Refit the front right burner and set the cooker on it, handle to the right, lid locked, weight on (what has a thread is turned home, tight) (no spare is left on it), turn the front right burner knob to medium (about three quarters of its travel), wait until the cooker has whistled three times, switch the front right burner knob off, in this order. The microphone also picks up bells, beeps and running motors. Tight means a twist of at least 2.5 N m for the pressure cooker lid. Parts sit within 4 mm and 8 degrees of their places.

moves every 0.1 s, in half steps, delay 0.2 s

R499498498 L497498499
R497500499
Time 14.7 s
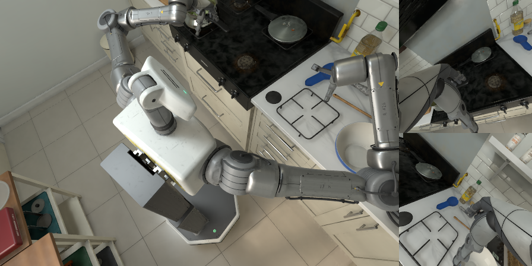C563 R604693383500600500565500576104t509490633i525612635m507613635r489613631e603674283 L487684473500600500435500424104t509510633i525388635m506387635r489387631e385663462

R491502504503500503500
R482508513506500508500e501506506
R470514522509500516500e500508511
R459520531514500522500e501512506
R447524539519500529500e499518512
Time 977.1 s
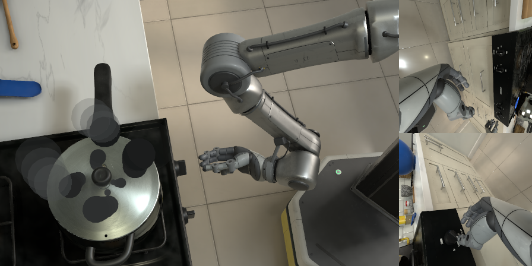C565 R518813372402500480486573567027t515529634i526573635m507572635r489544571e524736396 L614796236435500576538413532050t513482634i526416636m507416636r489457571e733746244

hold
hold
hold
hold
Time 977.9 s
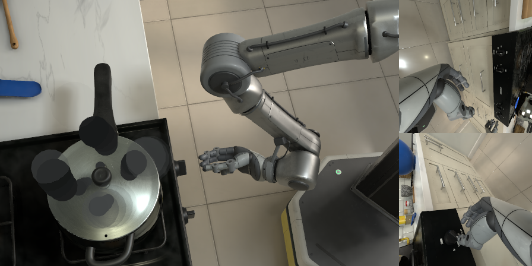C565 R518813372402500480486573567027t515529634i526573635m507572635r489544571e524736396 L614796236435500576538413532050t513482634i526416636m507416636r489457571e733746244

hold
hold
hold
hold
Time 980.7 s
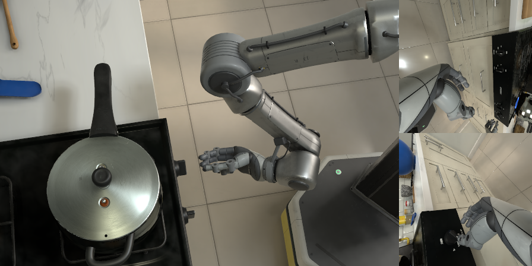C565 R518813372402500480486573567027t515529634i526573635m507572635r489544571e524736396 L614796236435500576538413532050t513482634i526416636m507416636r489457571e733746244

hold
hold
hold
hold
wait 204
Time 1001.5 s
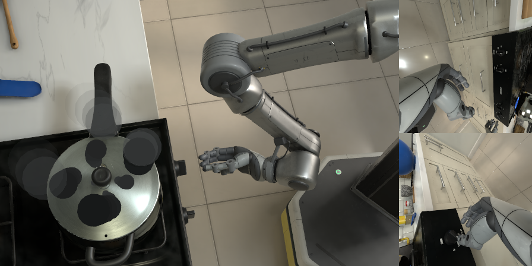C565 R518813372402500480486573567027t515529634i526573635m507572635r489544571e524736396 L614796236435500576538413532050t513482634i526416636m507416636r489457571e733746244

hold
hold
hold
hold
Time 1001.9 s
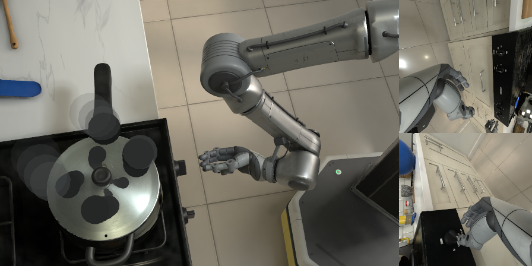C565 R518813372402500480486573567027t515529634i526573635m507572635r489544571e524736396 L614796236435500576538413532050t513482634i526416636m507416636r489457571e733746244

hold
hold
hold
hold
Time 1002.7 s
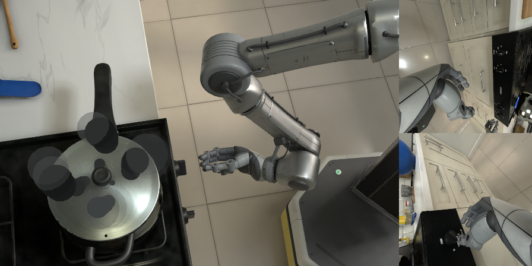C565 R518813372402500480486573567027t515529634i526573635m507572635r489544571e524736396 L614796236435500576538413532050t513482634i526416636m507416636r489457571e733746244

hold
hold
hold
hold
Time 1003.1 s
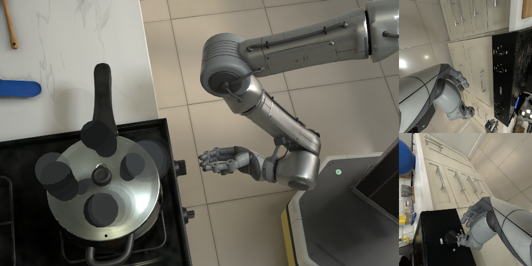C565 R518813372402500480486573567027t515529634i526573635m507572635r489544571e524736396 L614796236435500576538413532050t513482634i526416636m507416636r489457571e733746244

hold
hold
hold
hold
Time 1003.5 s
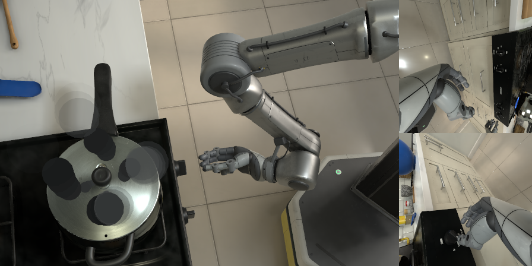C565 R518813372402500480486573567027t515529634i526573635m507572635r489544571e524736396 L614796236435500576538413532050t513482634i526416636m507416636r489457571e733746244

hold
hold
hold
hold
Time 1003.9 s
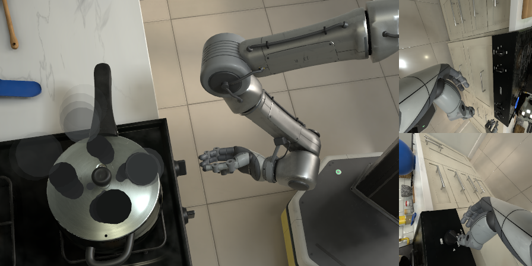C565 R518813372402500480486573567027t515529634i526573635m507572635r489544571e524736396 L614796236435500576538413532050t513482634i526416636m507416636r489457571e733746244

hold
hold
hold
hold
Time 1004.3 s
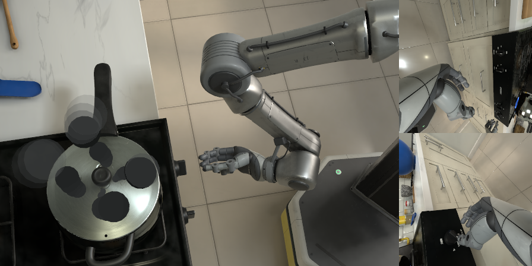C565 R518813372402500480486573567027t515529634i526573635m507572635r489544571e524736396 L614796236435500576538413532050t513482634i526416636m507416636r489457571e733746244

hold
hold
hold
hold
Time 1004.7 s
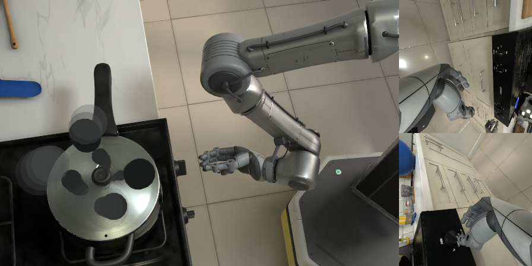C565 R518813372402500480486573567027t515529634i526573635m507572635r489544571e524736396 L614796236435500576538413532050t513482634i526416636m507416636r489457571e733746244

hold
hold
hold
hold
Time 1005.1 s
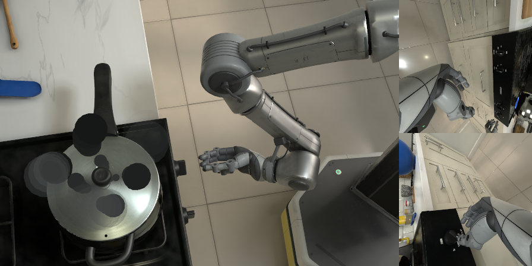C565 R518813372402500480486573567027t515529634i526573635m507572635r489544571e524736396 L614796236435500576538413532050t513482634i526416636m507416636r489457571e733746244

hold
hold
hold
hold
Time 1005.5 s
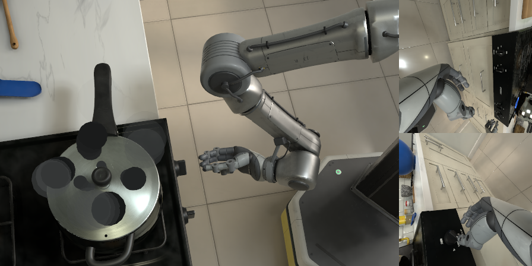C565 R518813372402500480486573567027t515529634i526573635m507572635r489544571e524736396 L614796236435500576538413532050t513482634i526416636m507416636r489457571e733746244

hold
hold
hold
hold
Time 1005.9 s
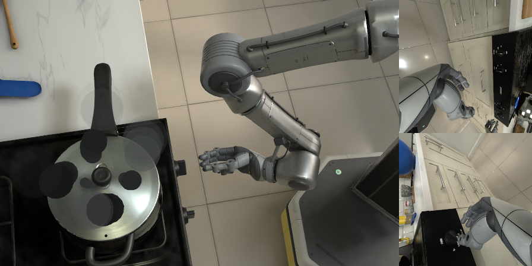C565 R518813372402500480486573567027t515529634i526573635m507572635r489544571e524736396 L614796236435500576538413532050t513482634i526416636m507416636r489457571e733746244

hold
hold
hold
hold
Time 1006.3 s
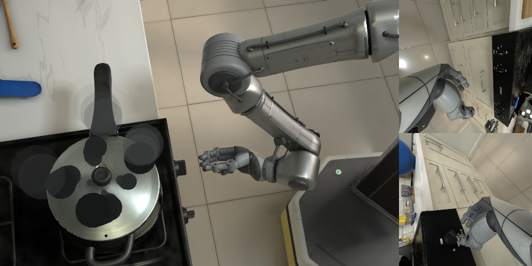C565 R518813372402500480486573567027t515529634i526573635m507572635r489544571e524736396 L614796236435500576538413532050t513482634i526416636m507416636r489457571e733746244

hold
hold
hold
hold
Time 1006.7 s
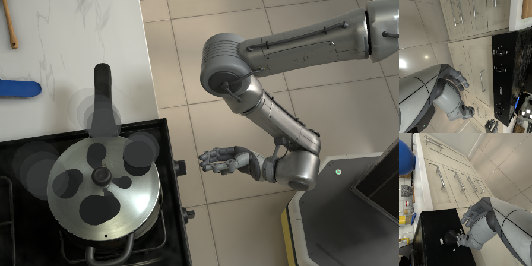C565 R518813372402500480486573567027t515529634i526573635m507572635r489544571e524736396 L614796236435500576538413532050t513482634i526416636m507416636r489457571e733746244

hold
hold
hold
hold
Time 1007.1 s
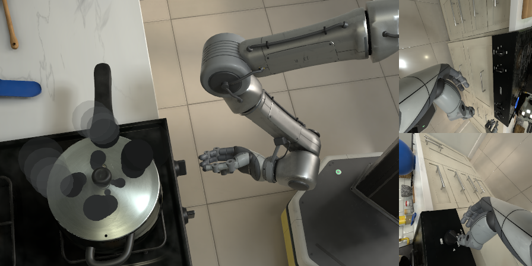C565 R518813372402500480486573567027t515529634i526573635m507572635r489544571e524736396 L614796236435500576538413532050t513482634i526416636m507416636r489457571e733746244

hold
hold
hold
hold
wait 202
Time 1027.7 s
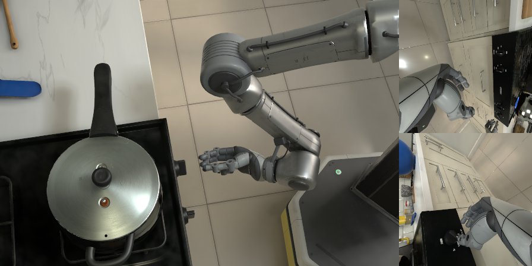C565 R518813372402500480486573567027t515529634i526573635m507572635r489544571e524736396 L614796236435500576538413532050t513482634i526416636m507416636r489457571e733746244

hold
hold
hold
R486496498493500499500
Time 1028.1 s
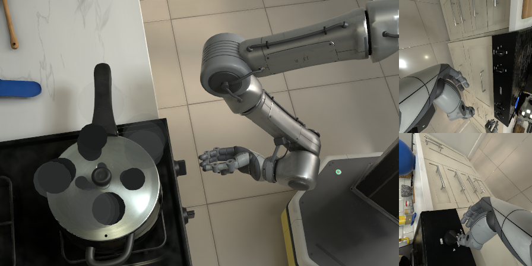C565 R518813372402500480486573567027t515529634i526573635m507572635r489544571e524736396 L614796236435500576538413532050t513482634i526416636m507416636r489457571e733746244

R470496495487500497500
R464496493484500497500
R464496493487500497500
R467496495491500498500e492476501
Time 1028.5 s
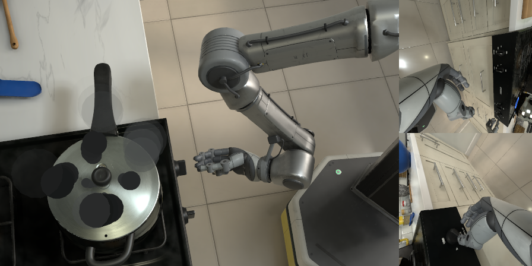C565 R513813371402500480487578561027t515529634i526573635m507572635r489544571e523732398 L614796236435500576538413532050t513482634i526416636m507416636r489457571e733746244

R474498496
R477498496
R479498497
R487498500
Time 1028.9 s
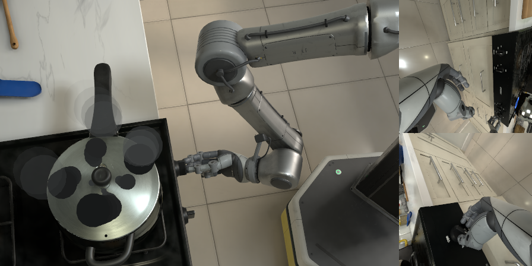C565 R507813369402500480488581558027t515529634i526573635m507572635r489544571e521728399 L614796236435500576538413532050t513482634i526416636m507416636r489457571e733746244

R497498500
hold
Rt500502500i500498500m500499500
Rt501506500i500495500m500496500
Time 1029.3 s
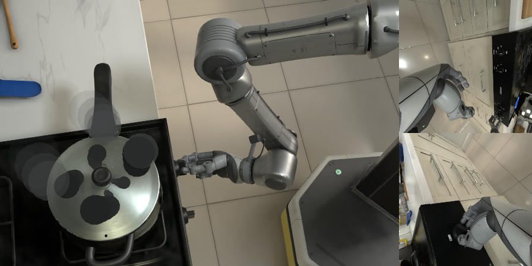C565 R505812369402500480488581558027t515529634i526573635m507572635r489544571e521727399 L614796236435500576538413532050t513482634i526416636m507416636r489457571e733746244

hold
Rt501505500i500495500m500496500
Rt501504500i500495500m500496500
Rt501504500i500495500m500496500
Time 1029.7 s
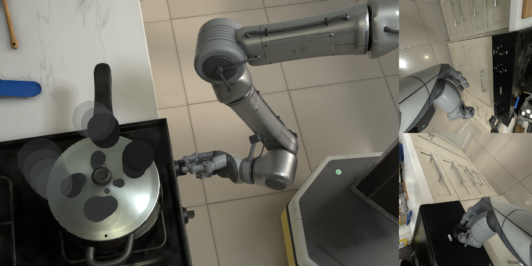C565 R505812369402500480488581558017t516535634i526567635m507568635r489544571e521727399 L614796236435500576538413532050t513482634i526416636m507416636r489457571e733746244

Rt501504500i499500500m500496500
Rt501505500i499501499m500496500
Rt500500499m500496500
Rt500501500i500498500m499500500
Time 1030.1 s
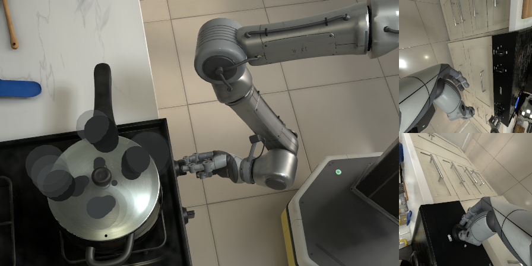C565 R505812369402500480488581558010t517539635i525567635m507563635r489544571e521727399 L614796236435500576538413532050t513482634i526416636m507416636r489457571e733746244

Rt502517494i499490498m499493496r500500498
Rt504534485i498483494m499485492r500500497
Rt506543475i497480490m499479488r500500497
Rt505541476i497482491r500500497
